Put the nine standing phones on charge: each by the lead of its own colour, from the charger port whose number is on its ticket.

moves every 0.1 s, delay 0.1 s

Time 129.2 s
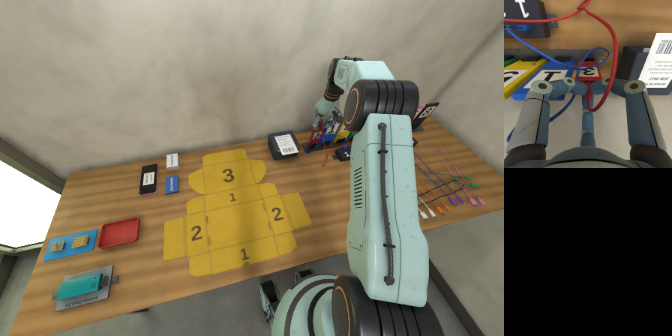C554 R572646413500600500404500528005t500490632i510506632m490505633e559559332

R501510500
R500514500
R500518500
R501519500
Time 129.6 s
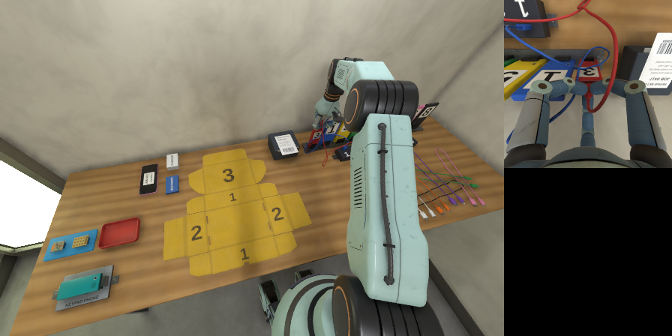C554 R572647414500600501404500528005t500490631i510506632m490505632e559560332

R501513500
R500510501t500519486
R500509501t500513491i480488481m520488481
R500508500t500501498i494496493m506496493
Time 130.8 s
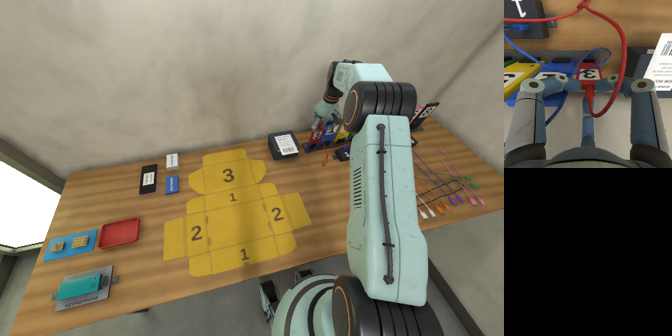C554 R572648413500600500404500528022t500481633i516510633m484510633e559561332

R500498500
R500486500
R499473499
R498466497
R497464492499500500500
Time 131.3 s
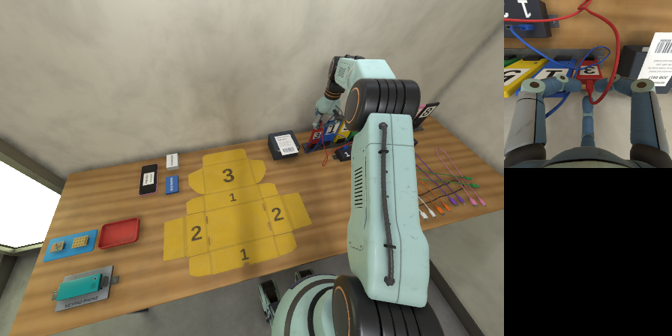C554 R572639413500600500404500528022t500481633i516510633m484509633e558556330

R492468477
R487472461499501500500
R491479450499508500500
R501489447498517499500t500498500i502501500m498501500
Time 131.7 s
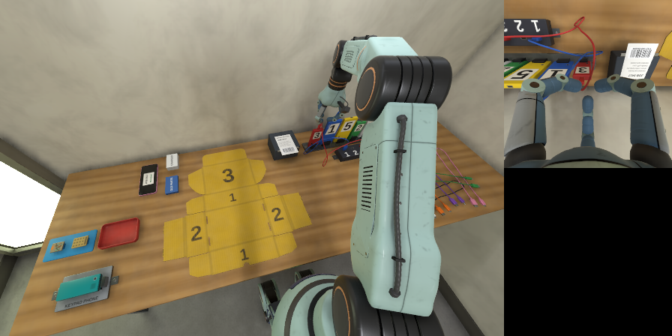C554 R568627398500600499405500532022t500481633i516510633m484509633e555537318

R517501451497530498500
R531510457496541498500
R539516459496546497500
R541518460496548496500
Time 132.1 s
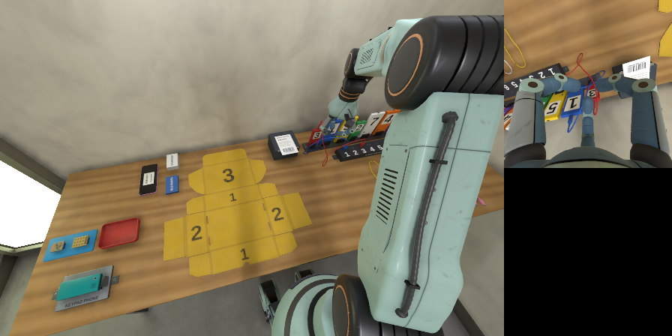C554 R579630378501600495436505577025t500479633i518511633m482510633e558527308

R541517461496549495500
R541517462497549495500
R540517463497547495500
R540517462497548494500
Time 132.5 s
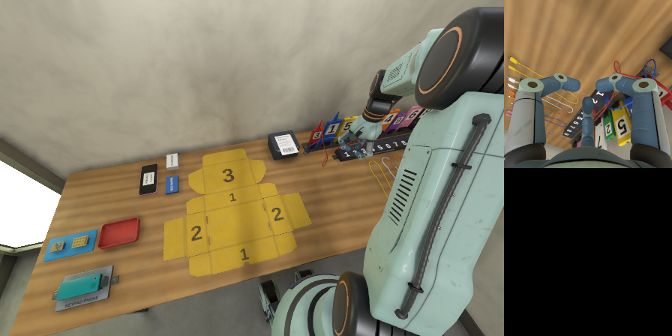C554 R595636363502599490495510599026t500479633i518511633m482510633e565526304

R541517462498549493500
R540517463499548493500
R540517462499548493500
R539517462498548492500
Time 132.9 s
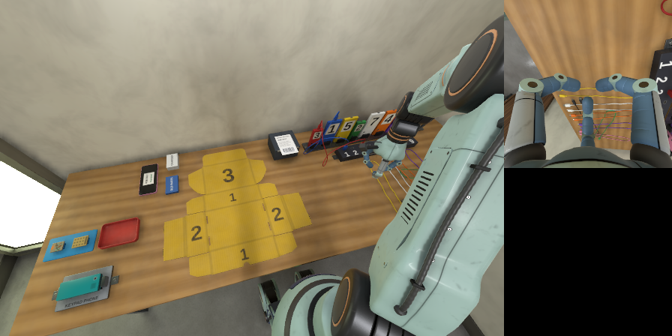C554 R612644346502599486563510577026t500479633i518511633m482510633e574526302

R540517462499548492500
R539517463499547492500
R539516462500548491500
R538518463500547491500
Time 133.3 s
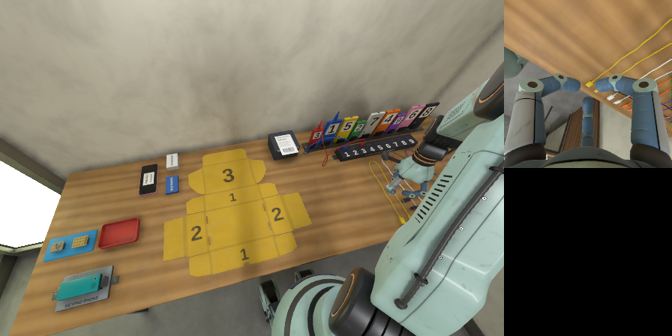C554 R632652328502599483600499506026t500479633i518511633m482510633e585529299

R531526470500539493500
R522534479500527495500
R512536488500515496500
R504532496
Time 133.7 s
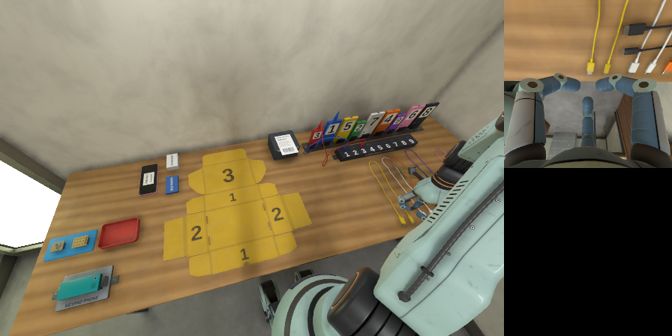C554 R641664318502599483593492465026t500479633i518511633m482510633e595537299

R500519500
hold
hold
R499500500
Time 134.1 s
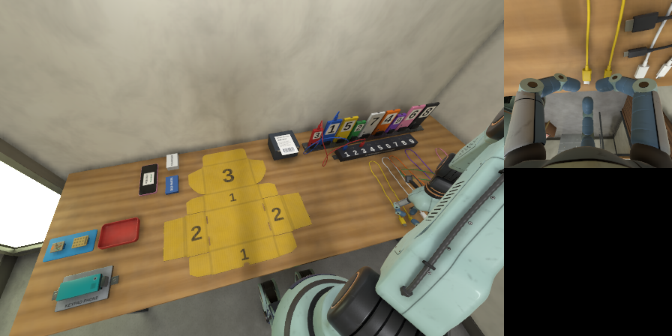C554 R642670318503598483593491463026t500479633i518511633m482510633e597539301

hold
R500500500
R500505500500501500500
R499514499
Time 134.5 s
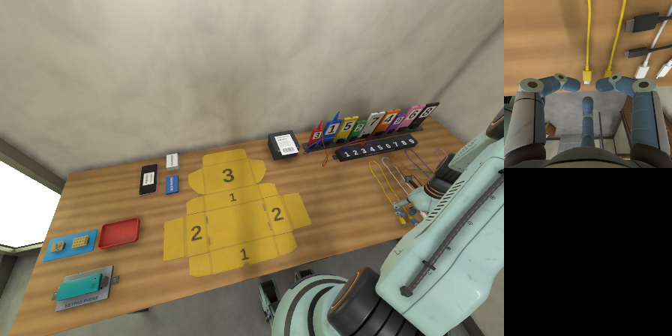C554 R642672318503598483592491463026t500479633i518511633m482510633e598540301

R499519499500502500500
R499518500
R499515500
R500511500
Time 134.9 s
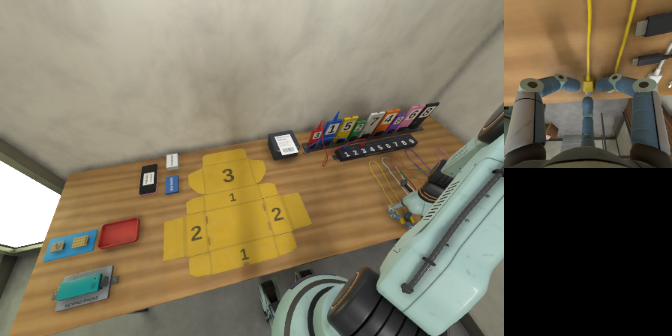C554 R641679318502598483592491461026t500479633i518511633m482510633e600545304

R500508499t500502499i498499499m502499499
R500504499t500504498i495497497m505498498
R500503498t500505498i494496497m506497498
hold
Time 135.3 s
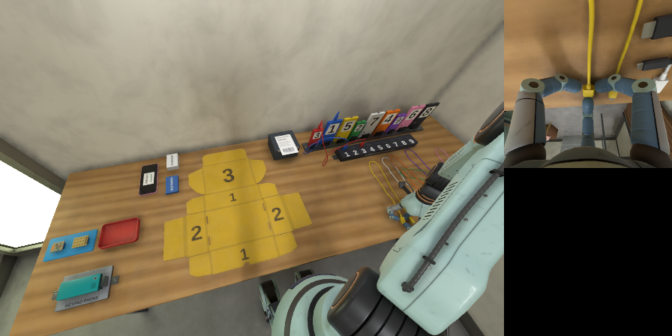C554 R642680317502598483592491461018t500483631i515508631m485509630e601546304

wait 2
Rt500502499
hold
Rm502499500
Rt500502499i496498498
hold
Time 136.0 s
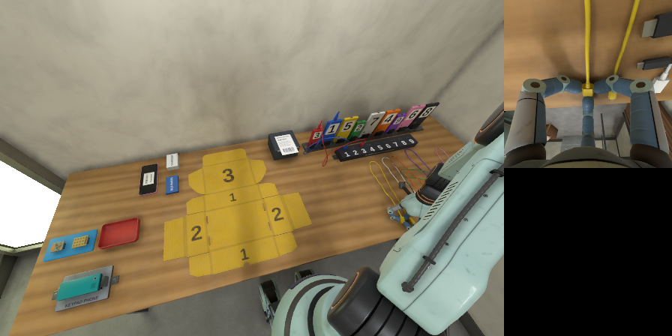C554 R642680317502598483592491461016t500483631i514508631m487508629e601546304

Ri496498499
hold
R500499500t500503499
R500492500m502498500
R500483500m503498500
R500475500t500502500i498498499m501499500
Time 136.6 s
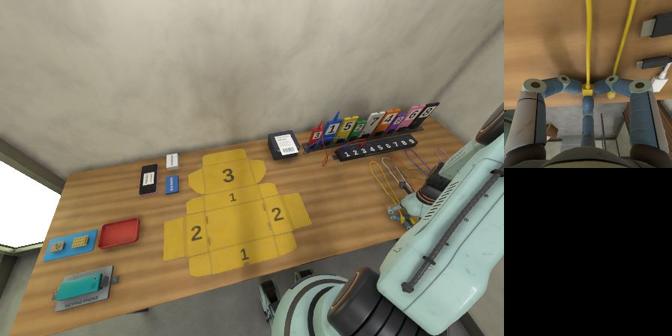C554 R641678317502599483592491461015t500484631i513509631m487508630e599543303

R500467500
R500456500
R501447500500499501500
R502443500500496501500
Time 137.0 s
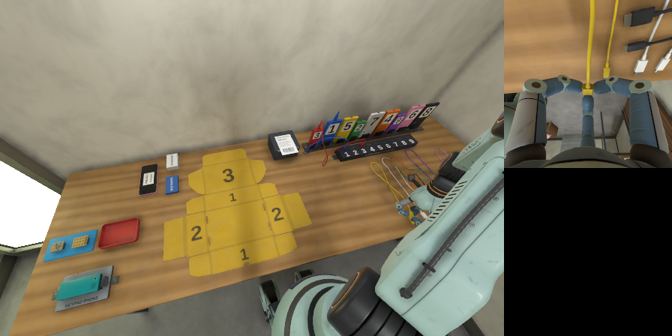C554 R641658317502599483592491462015t500484632i513509632m487508631e592532296

R502441501501492500500t500503498i497497498m502499499
R503435501503486499500
R504430501504482499500m503498499
R505428501505478498500
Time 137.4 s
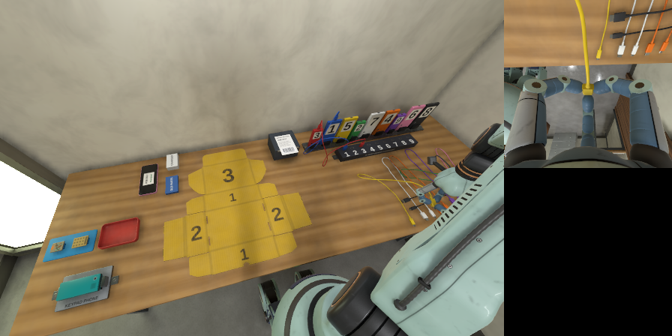C554 R643634317506599487597491477015t500484632i513509632m487508631e580519286

R506428502505476497500
R506428501504476496500
R505428501503476495500
R505428501503475494500
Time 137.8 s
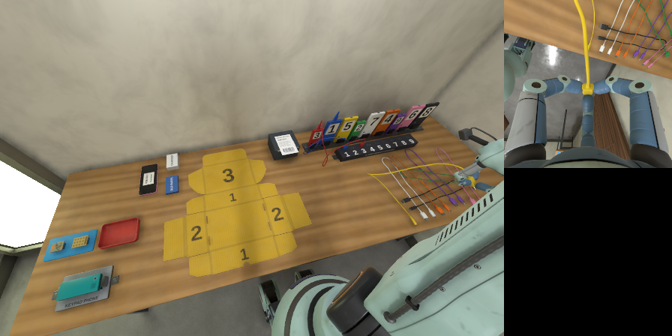C554 R645603318514599498599487511015t500484632i514508632m488507631e567510275

R506428502503475493500
R506427501502475492500
R504428502501474491500
R502430504500472490500
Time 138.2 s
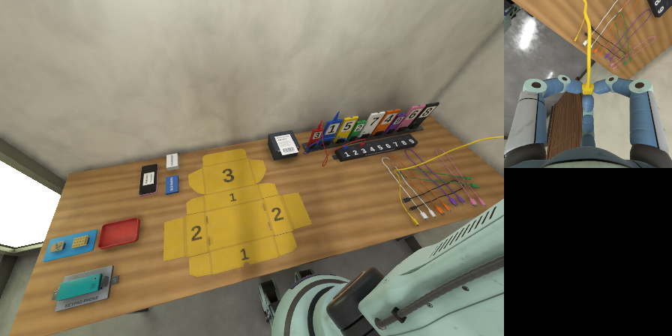C554 R647571319524597508586475545015t500484632i514508632m488507631e559507268

R497432507499469490500
R490439510498465492500
R484450514497464494500
R480459517497463495500
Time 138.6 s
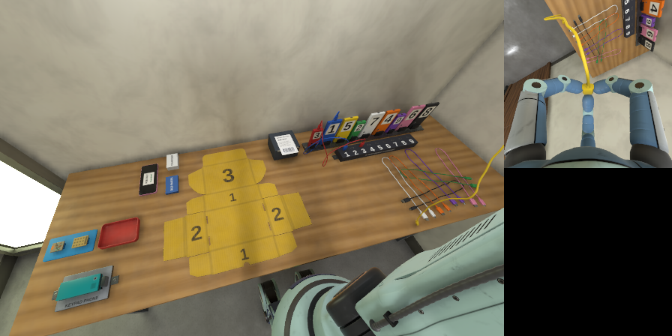C554 R644540324529593521545467583015t500484632i514508632m488507631e556506266

R477468518497464495500
R475475518498465496500
R473479519498465497500
R472482519498464497500
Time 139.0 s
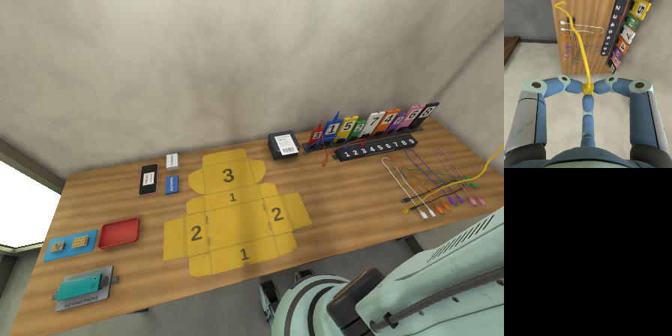C554 R634529331523593530501469595015t500484632i514508632m488507631e556506266

R472485519499464497500
R472486519500465497500
R472486519500465497500
R473486519501465496500
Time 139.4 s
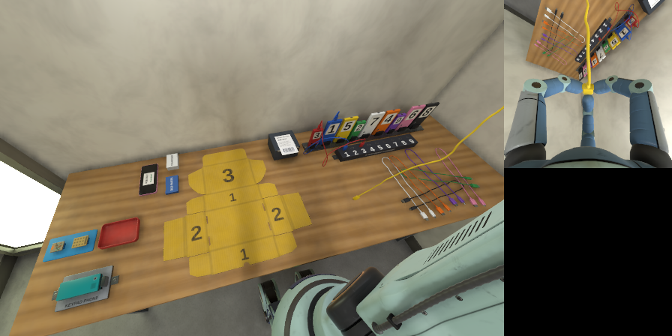C554 R621523339510593537451472583015t500484632i514508632m488507631e558507268

R473486519502464495500
R473487518502465495500
R475488517503467495500
R481490514503473496500
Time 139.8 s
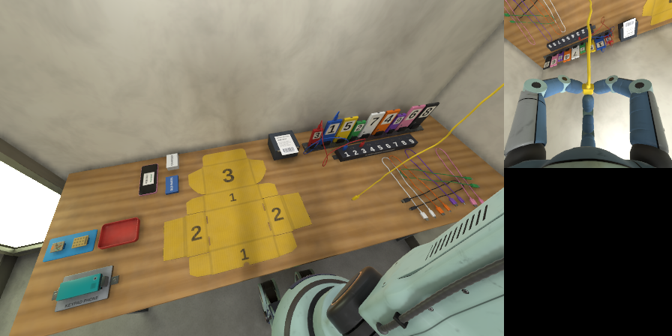C554 R609517347496592540414477546015t500484632i514508632m488507631e561508273

R486493509502481497500
R493497505501490499500t500502499i498499498m501499498
R498499501501497500500i498499499
Rm501499499
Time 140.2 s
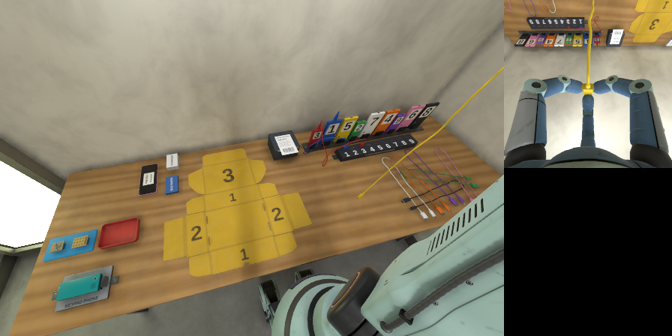C554 R604514351490591541405479523015t500484632i514509632m487508631e563509275

Rt500501499m501499499
hold
hold
Rt500502499
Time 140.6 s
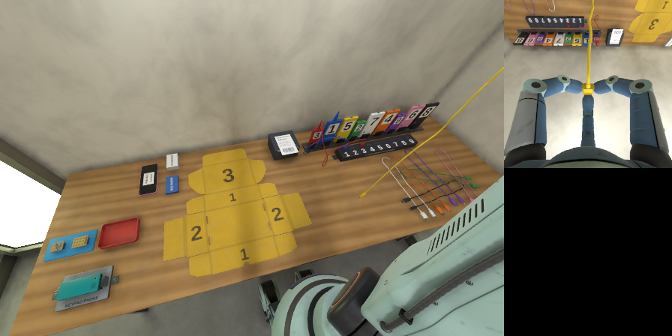C554 R604514350490591541405479523016t500483632i514509632m487508631e563509274

B500499500
Ri497498498 B500496500
B500493500
B500489500
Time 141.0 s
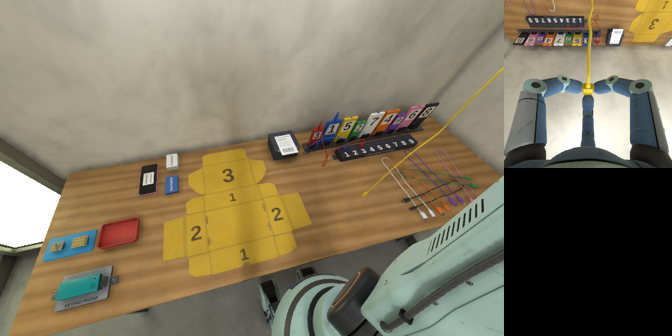C554 R604514350490591541405479523015t500483632i514509632m487508631e564509275

B500484500
B500480500
B500477500
B500474500
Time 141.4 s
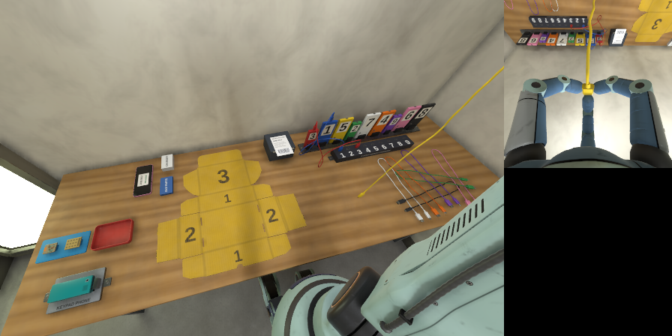C554 R604514350490591541405479523015t500483632i513509632m487508631e563509274

B500471500
B500469500
B500466501
B500464501
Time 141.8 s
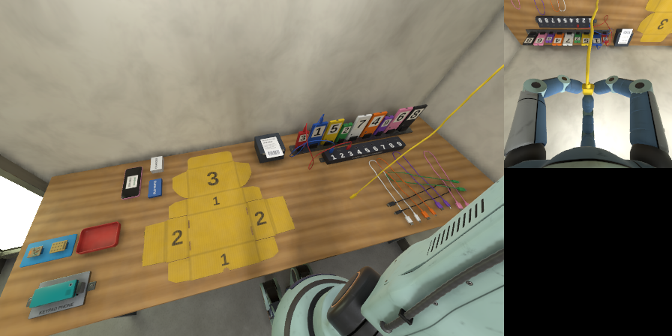C554 R604514350490591541405479523015t500483632i513509632m487508631e563509274

B500464500
B500463500
B501462500
B501461500
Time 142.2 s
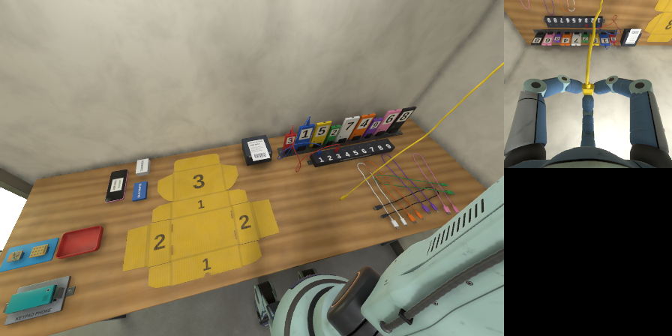C554 R604514350490591541405479523015t500483632i513509632m487507631e565509275

B500462500
B500463500
B500465500
B500467500
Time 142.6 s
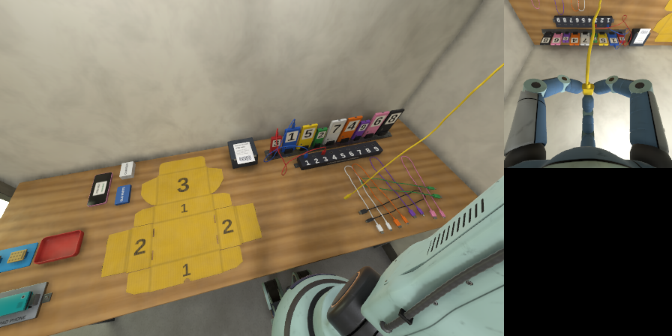C554 R604514351490591541405479523015t500483632i513509632m487507631e564509275

B500469501
B500471501
B500474500
B500477500
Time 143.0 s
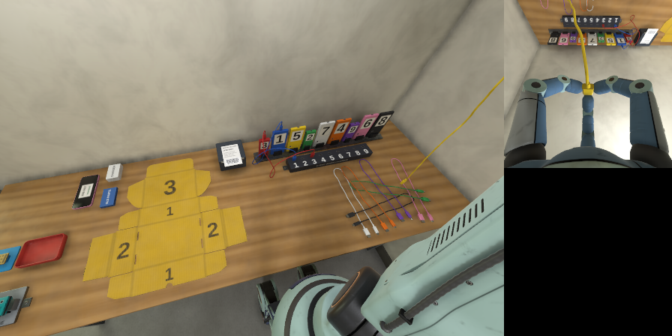C554 R604514350490591541405479523015t500483632i513509632m487508631e563509274

B500481500
B500485500
B500489500
B500492500
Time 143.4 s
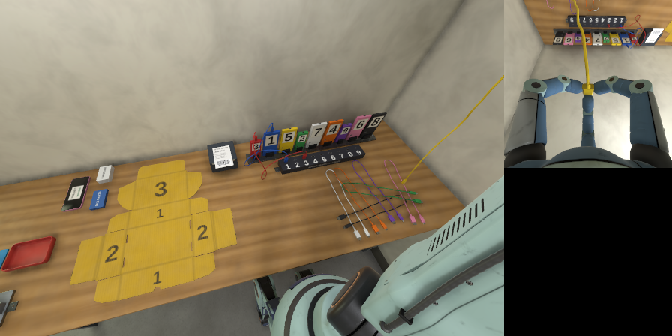C554 R604514351490591541405479523015t500483632i513509632m487508631e563509274

hold
hold
hold
hold
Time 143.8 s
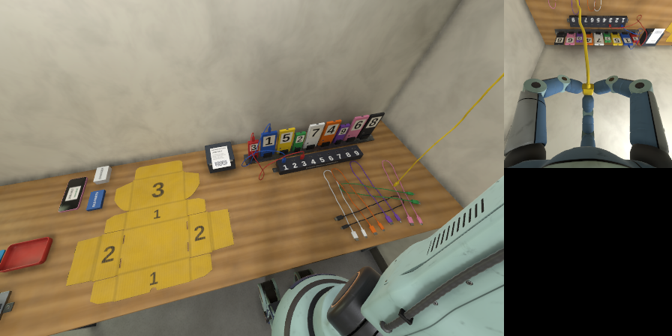C554 R604514351490591541405479523015t500483632i513509632m487508631e563509274

hold
hold
hold
hold
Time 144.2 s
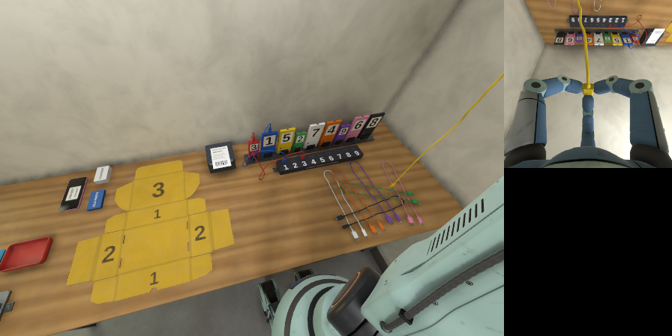C554 R604514350490591541405479523015t500483632i513509632m487507631e563509274

hold
hold
hold
hold
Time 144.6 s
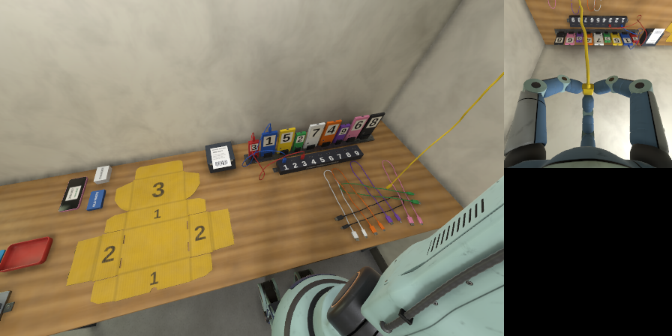C554 R604514350490591541405479523015t500483632i513509632m487507631e563509274

hold
R498515503500500501500
R496531507500501502500
R495541509t500503498i498497498m502499499
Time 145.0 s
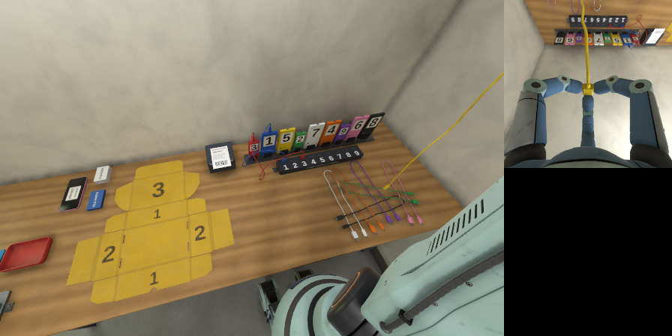C554 R603519352489590541405478523015t500483632i513509632m487507631e559508272

R495545510i497497498
R494547513500499499500
R492548518
R490548527502500499500m502498499
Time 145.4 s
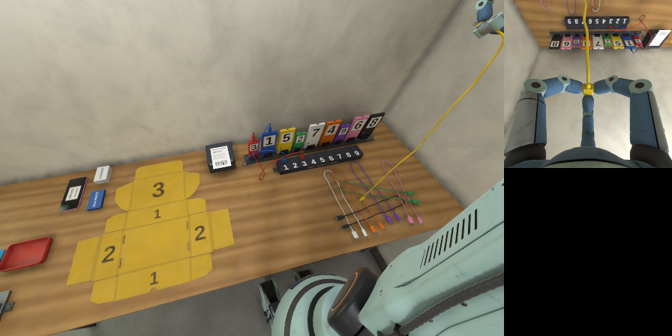C554 R600541358488590541405477523015t500484632i513509631m487508631e554506269

R489551535503500500500
R488553540503499501500
R488553540503499501500
R488553537504500502500
